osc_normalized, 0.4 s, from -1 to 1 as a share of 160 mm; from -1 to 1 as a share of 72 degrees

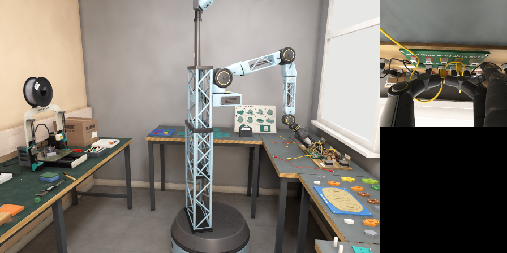R 753 -119 70, 64 -25 -72, 35 94 -1, 6, tips 0 -17 159, 30 94 177, 0 12 161, -30 93 177. Base. Camera -506 -1774 635, 19 96 -21, 98 -19 0

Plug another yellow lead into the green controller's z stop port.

[-0.002, 0.001, -0.011, 0.003, -0.001, 0.003, 1.00, 0.000, 0.000, 0.000, 0.000, 0.000, 0.000, 0.000, 0.000, 0.000, 0.000, 0.000, 0.000, 0.000, 0.000, 0.000]
